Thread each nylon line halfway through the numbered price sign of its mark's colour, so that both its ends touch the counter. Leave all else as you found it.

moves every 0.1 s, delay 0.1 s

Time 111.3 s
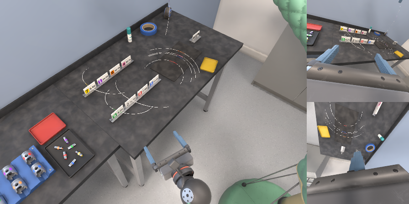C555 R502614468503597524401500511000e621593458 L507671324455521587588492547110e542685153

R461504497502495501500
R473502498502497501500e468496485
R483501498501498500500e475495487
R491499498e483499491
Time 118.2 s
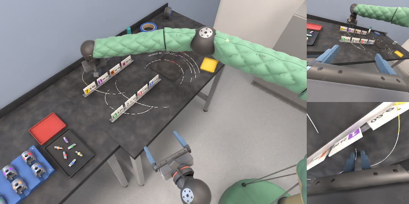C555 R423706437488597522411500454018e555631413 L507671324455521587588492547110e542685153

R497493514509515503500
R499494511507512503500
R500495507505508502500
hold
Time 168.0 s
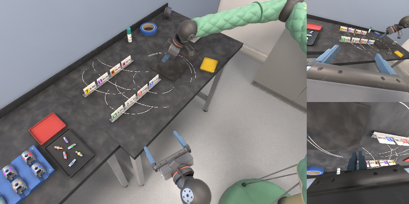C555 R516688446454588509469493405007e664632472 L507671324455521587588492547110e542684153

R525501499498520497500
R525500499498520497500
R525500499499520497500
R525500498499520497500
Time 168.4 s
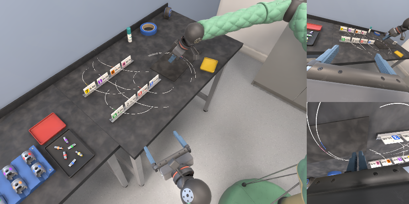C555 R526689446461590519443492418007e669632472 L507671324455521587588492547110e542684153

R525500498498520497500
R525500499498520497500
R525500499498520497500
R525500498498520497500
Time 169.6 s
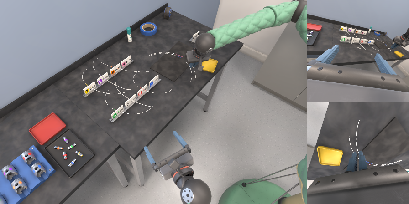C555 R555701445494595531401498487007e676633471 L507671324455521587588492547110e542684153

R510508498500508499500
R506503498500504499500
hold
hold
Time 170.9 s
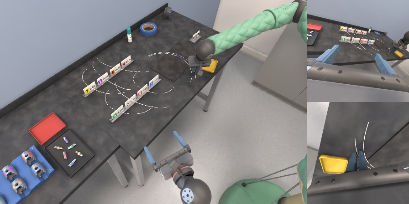C555 R558709446496595530401499490007e678633471 L507671324455521587588492547110e542684153

R501499499500500500493
hold
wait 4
R501496499
R500491500
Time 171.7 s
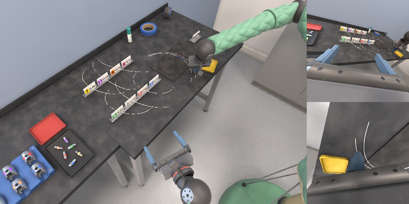C555 R558709446496595530401499490000e678633471 L507671324455521587588492547110e542684153

R496483503
R491475507
R485469512500499500500
R479464518500498500500
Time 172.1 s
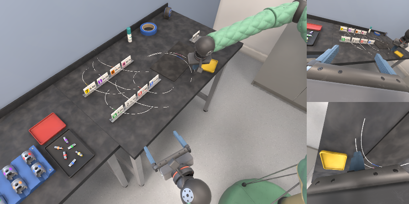C555 R556702448496595530401499490000e677633471 L507671324455521587588492547110e542684153

R472461523500497500500
R469461526500497500500e473494501 Le499500503
R467460528501496500500
R464456530501496500500
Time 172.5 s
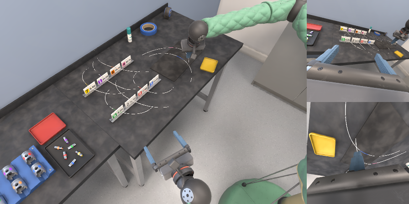C555 R545688457495595529401500486000e669631472 L507671324455521587588492547110e542684153

R463456530501496500500
R468462527501497500500
R467461526500497501500
R466460526500497500500
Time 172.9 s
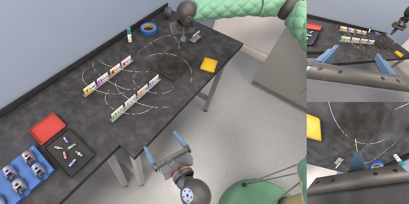C555 R530671470494595530402500481000e657628471 L507671324455521587588492547110e542684153

R465459525501497500500
R464459524501497500500e458488494
R464460523501497501500e458484492
R464459523501497501500e457486491
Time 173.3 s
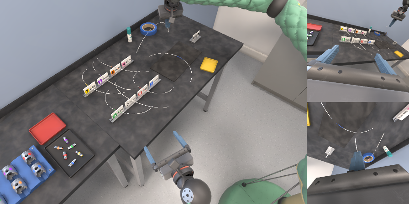C555 R515655480493596529403500476000e642623469 L507671324455521587588492547110e542685153

R464459523501497501500e453487489
R465465521501497500500e453485487
R465475517501496500500e454487485
R465486510501496500500
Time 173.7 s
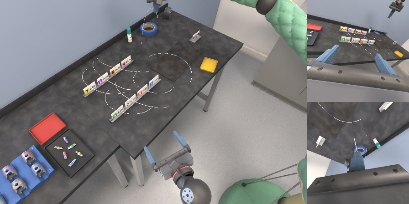C555 R500641490491595528404500472000e626617464 L507671324455521587588492547110e542684153

R466505502501495501500
R467521494501494501500
R468534489501493501500
R468541485501493500500
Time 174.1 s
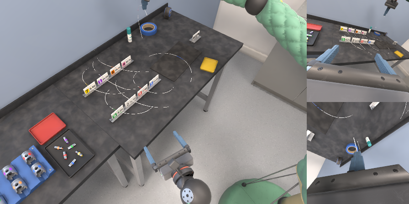C555 R485645490489595528406499465000e614618460 L507671324455521587588492547110e542685153

R468544483501493500500e467513487
R469544482500493501500
R468544482500493501500
R469544483500493501500
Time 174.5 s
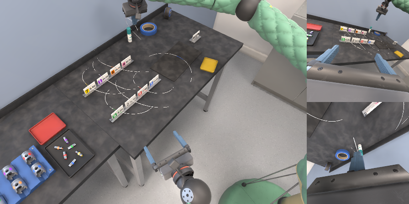C555 R472664483486595527410499456000e605624456 L507671324455521587588492547110e542685153

R469544483500493500500
R470544482500493500500e465519480
R473539482500494501500e466516481
R476536481501495501500
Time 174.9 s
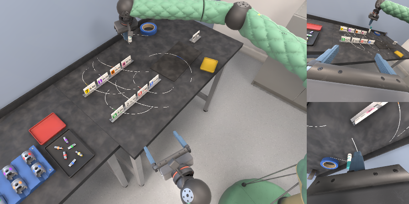C555 R459683477484595525415500447000e594630450 L507671324455521587588492547110e543684153

R482529483501496500500
R487519485
R492511489
R497505493500500501500
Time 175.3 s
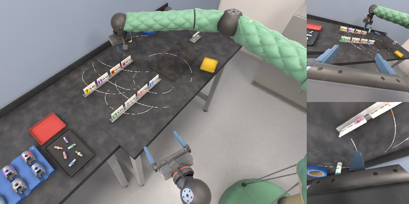C555 R451694470483595525418500443000e588634446 L507671324455521587588492547110e542684153

R500501496
hold
hold
R502498497
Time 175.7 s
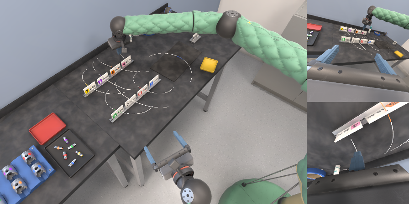C555 R451696469482595525418499443000e588635446 L507671324455521587588492547110e542684153

R503499495
R505499495
R506499495
R505497495
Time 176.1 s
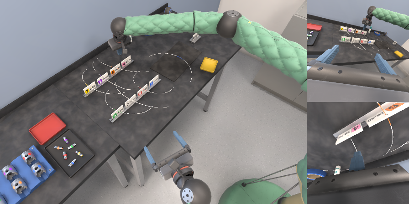C555 R452696468482595525418499443000e589635447 L507671324455521587588492547110e542684153

R504496496
R504495496
R505497496499500499500
R507500494496500497500
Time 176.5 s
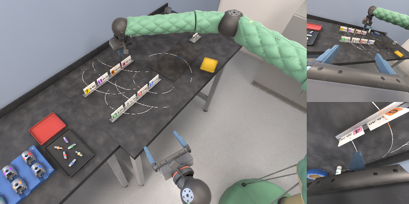C555 R454696466483595525418500443000e591635448 L507671324455521587588492547110e542684153

R509503491492500495500
R511504488488500492500
R511504487486500491500
R509502489488500492500e480504486
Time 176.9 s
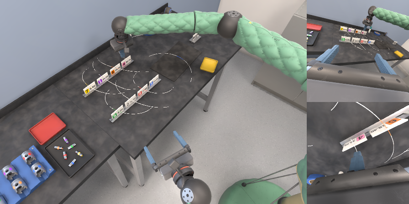C555 R457698463492599510418499443000e589636447 L507671324455521587588492547110e542684153

R507500492491500494500
R504497495
hold
hold
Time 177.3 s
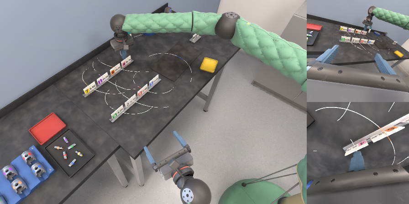C555 R459698461498600502417499443000e587636446 L507671324455521587588492547110e542684153

hold
R501498498500500500510
hold
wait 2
R501496500500500500528
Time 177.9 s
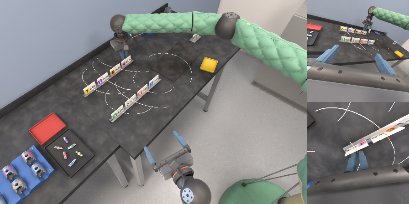C555 R459698461498600502418499443010e587636445 L507671324455521587588492547110e543684153

R501492500
R501487499501499500500
R502483498502498501500
R504483496504496504500
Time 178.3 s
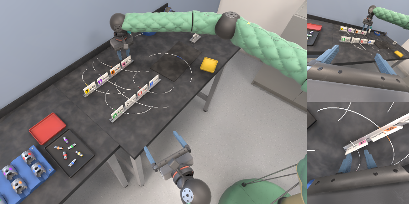C555 R459696461498600503418500443038e588635446 L507671324455521587588492547110e543684153

R507488493507494507500
R510494490510491508500
R511496488511490509500
R510497488510490509500
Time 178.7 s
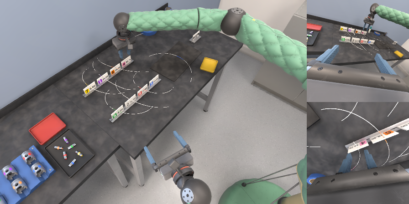C555 R462692458488598513424499435038e598634453 L507671324455521587588492547110e543684153

R510499488509490509500
R508504490508492507500
R505510493505495504500e505503502
R503513496502498502500
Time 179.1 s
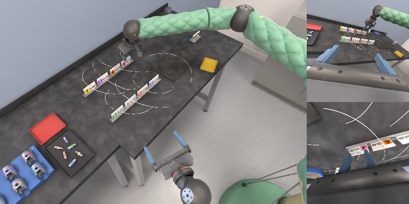C555 R465694454474594523433500426038e606634457 L507671324455521587588492547110e542684153

R501511499
R501506499
hold
hold
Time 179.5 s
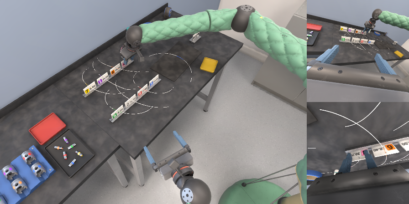C555 R465698454473594523434499425038e606635457 L507671324455521587588492547110e542685153

hold
hold
R500498499500500500462
hold
R501498499
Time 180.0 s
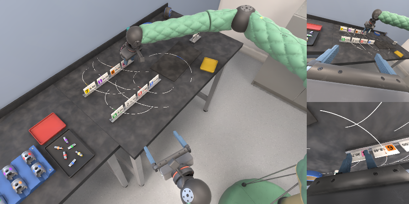C555 R465698454473594523434499425038e606635457 L507671324455521587588492547110e542685153

hold
hold
hold
R503498497500498500500
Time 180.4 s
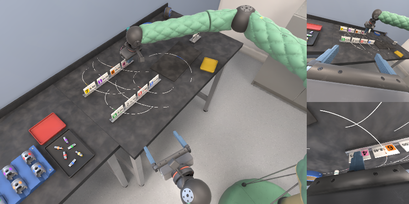C555 R465698454473594523434499425000e606635457 L507671324455521587588492547110e542685153

R506498495501496501500
R512497492501493502500
R518496488502489502500
R524497485502485503500
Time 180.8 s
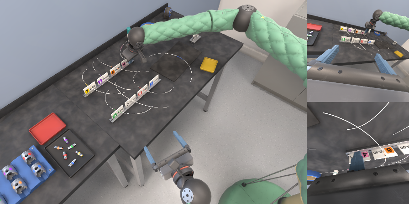C555 R468698452470593522439499421000e612635460 L507671324455521587588492547110e542685153

R528498483502483504500
R529499484502482504500
R529500484502482504500
R529502485502482504500e530501509
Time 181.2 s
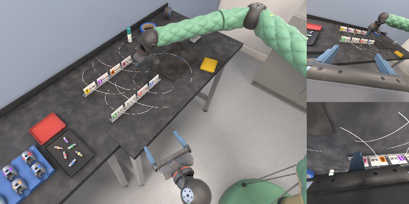C555 R479698446461590517460499408000e626636465 L507671324455521587588492547110e542685153

R530504486501482504500e530501508
R530505488500482504500e530502507
R531506490500482505500e533502507
R530507491500482505500
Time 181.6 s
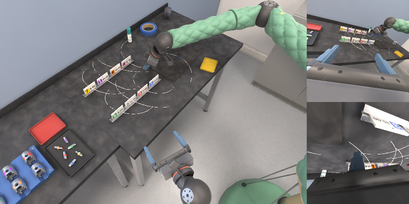C555 R492701441452588507485499401000e642636469 L507671324455521587588492547110e542685153

R528507492500483504500
R523506494500486503500
R516504496500491502500
R509502497500495501500
